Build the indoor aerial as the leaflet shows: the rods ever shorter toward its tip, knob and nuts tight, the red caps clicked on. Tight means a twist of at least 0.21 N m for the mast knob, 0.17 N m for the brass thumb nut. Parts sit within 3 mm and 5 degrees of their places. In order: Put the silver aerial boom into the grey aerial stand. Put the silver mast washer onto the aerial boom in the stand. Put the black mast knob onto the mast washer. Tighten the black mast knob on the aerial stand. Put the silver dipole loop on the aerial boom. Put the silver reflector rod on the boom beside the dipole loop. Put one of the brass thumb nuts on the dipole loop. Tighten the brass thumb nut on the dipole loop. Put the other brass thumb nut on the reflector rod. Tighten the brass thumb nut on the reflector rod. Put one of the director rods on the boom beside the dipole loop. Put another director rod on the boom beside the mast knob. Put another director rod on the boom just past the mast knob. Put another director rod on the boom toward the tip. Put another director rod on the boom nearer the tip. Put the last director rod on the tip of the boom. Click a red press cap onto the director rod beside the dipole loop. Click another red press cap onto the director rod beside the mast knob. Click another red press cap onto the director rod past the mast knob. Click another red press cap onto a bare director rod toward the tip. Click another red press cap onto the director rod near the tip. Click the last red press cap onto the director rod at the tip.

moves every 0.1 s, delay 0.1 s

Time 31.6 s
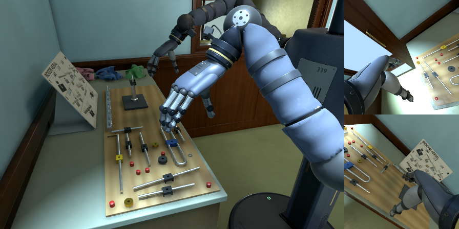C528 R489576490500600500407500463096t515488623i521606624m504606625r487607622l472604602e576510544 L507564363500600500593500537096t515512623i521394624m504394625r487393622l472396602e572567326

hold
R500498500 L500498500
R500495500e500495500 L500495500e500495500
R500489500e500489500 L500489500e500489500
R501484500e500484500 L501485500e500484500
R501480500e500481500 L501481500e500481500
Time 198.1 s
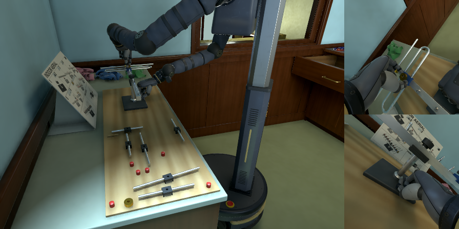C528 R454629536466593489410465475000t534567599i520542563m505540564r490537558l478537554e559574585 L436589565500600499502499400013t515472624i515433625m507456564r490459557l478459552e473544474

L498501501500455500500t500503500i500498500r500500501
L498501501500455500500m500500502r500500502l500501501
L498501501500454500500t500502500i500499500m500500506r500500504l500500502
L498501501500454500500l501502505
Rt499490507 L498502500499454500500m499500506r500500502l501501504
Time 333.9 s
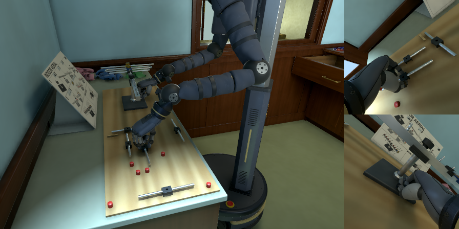C528 R454629536466593488410464475000t534567599i520542563m505540564r490537558l478537554e559573585 L472625421500600500595500530009t515471624i515437626m506457574r490460565l479461559e571562443

L498489503t501487496i502514495m500500497r500500497l501500497
L499478507500502500500t501486496m500500497r500500497l501499497
L499471521500508500500i502514496m500500497r500500497l501499497
L499468535500515500500m500500497r500500497
L499468542500518500500m500500497r500500497l500500498
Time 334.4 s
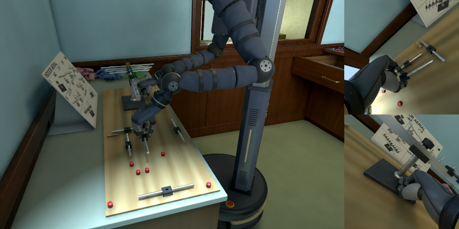C528 R454629536466593488410464475000t534567599i520542563m505540564r490537558l478537554e559573585 L472612430500600500598500518008t515470624i515439625m507457569r490460561l479460555e574558440

L499468544500519499500m500500497r500500497l500500498
L499468544500519499500
L498469544500519499500t501486496m500500497r500499498l500499498
L496471546501519500500
L494473548501519500500
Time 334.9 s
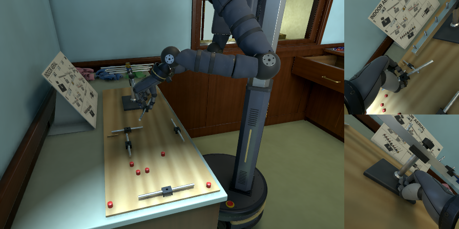C528 R454629536466593489410464475000t534567599i520542563m505540564r490537558l478537554e559573585 L471593457500600499598500479008t515470624i515439625m507456565r491459557l479459552e572553431

L492476548501519499500m500499498r499499499l500499499
L490479549500519499500
L487482550500519500500
L485486551501519500500r500499499e448510497
L482489551501519499500e443511503
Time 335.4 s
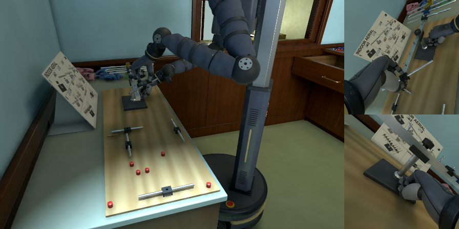C528 R454629536466593489410464475000t534567599i520542563m505540564r490537558l478537554e559573585 L466583485500600499584500445008t515470624i515439625m507455563r490458556l478458551e549556425

L480492551501518499500
L478495551501518500500
L478498551501519500500
L477500551501519500500
L475501551501518500500e452507535
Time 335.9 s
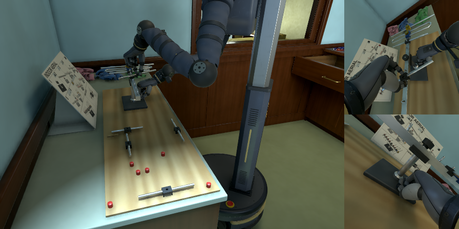C528 R454629536466593489410464475000t534567599i520542563m505540564r490537558l478537554e559573585 L454580512500600499559499420008t515470624i515439625m507455563r490458556l478458551e517560434

L475501551501518500500e456506540
L476501551501519500500e459503542
L478501551501519500500
L481503547501517500500
L487510533501512500500
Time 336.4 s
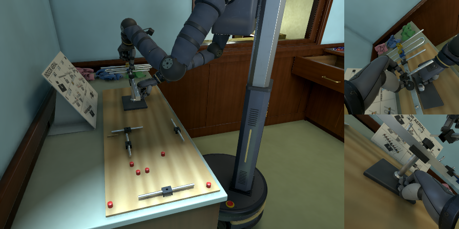C528 R454629536466593489410464475000t534567599i520542563m505540564r490537558l478537554e559573585 L444581536500600499532499405008t515470624i515439625m507455563r490458556l478458551e495560456

L493517517501506500500
L497513506501502500500
hold
hold
Rt499490508
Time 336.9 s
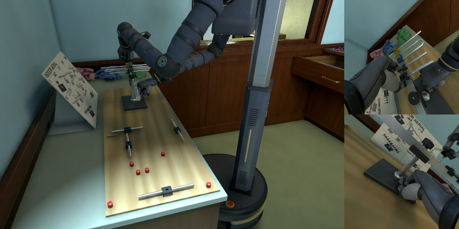C528 R454629536466593488410464475000t534567599i520542563m505540564r490537558l478537554e559573585 L443585541500600499526499403008t515470624i515439625m507455563r490458556l478458551e494561459

hold
hold
L497501501501500499500
L496502501501500497500
L495502500501499497500
L496502500
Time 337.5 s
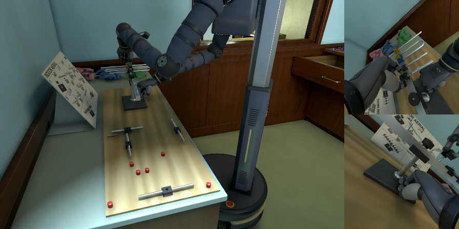C528 R454629536466593488410464475000t534567599i520542563m505540564r490537558l478537554e559573585 L442585541502600501527500404008t515470624i515439625m507455563r490458556l478458551e494561460

L498503500
L499504500
hold
L498503500
L498504500
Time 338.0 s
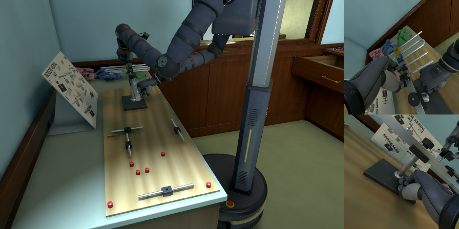C528 R454629536466593488410464475000t534567599i520542563m505540564r490537558l478537554e559573585 L442587541503600501527500404008t515470624i515439625m507455563r490458556l478458551e494561460

L498504500
Rt498490508 L498504500
L499505500
L499506501
L498508501
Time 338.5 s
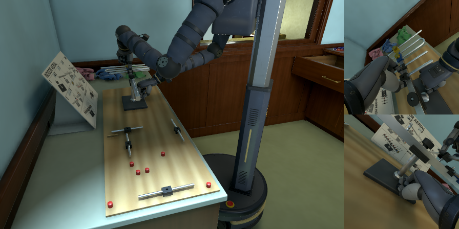C528 R454629536466593489410464475000t534567599i520542563m505540564r490537558l478537554e559573585 L442589541503600501527500404008t515471624i515439625m507455563r490458556l478458551e495562460

L498507501
L498507501
L498506500
L498505500
L498504500
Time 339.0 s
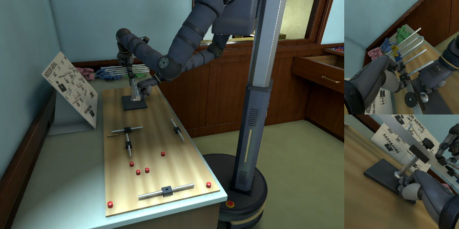C528 R454629536466593488410464475000t534567599i520542563m505540564r490537558l478537554e559573585 L442591541503600501527500404009t515471624i515439625m507455563r490458556l478458551e496562460

Lt502485496i502512496r500499500
hold
hold
L498501501t501493498i501506498
Rt499490508 L498501501500501499500t499500500i500501500r500501500
Lt500502500i500499500
